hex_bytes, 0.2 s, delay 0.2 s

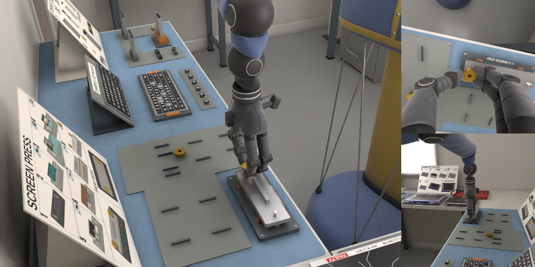R 67 645 795, 0 100 1, 42 0 -91, 19, tips 0 -21 176, 15 20 177, -15 21 178. Camera 703, -4 57 82, 100 7 0

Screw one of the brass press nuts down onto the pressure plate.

8168087FE7FD805C80FA7800800800800800800800800800
